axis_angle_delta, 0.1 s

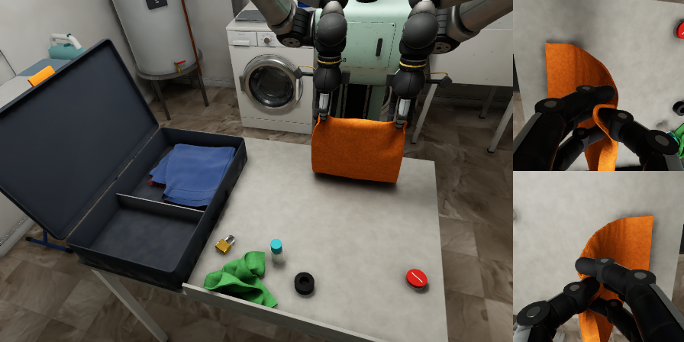R 427 -57 296, 14 -1 -99, -99 -1 -14, 0, tips 0 -8 143, 23 -12 141, 0 10 148, -23 -5 142. L 423 145 297, 14 1 -99, 99 0 14, 1, tips 0 9 144, 23 6 142, 0 -10 147, -23 3 144. Base. Camera 1207 62 853, -65 -30 -70, -32 94 -10

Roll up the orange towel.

right position: 2.0 0.0 -2.1; rotation: 0.10 -0.99 -0.05 0.6; gripper: 0.0; thumb: 0.0 1.9 -1.2; index: 0.0 -0.2 -0.1; middle: 0.0 -1.9 -0.8; ring: 0.0 -0.3 -0.2
left position: 2.1 0.0 -2.1; rotation: -0.26 -0.96 0.08 0.2; gripper: 0.0; thumb: 0.0 -2.4 -1.4; index: 0.0 0.4 -0.3; middle: 0.0 1.8 -0.8; ring: 0.0 0.7 -0.4
base: 0.0 0.0 0.0
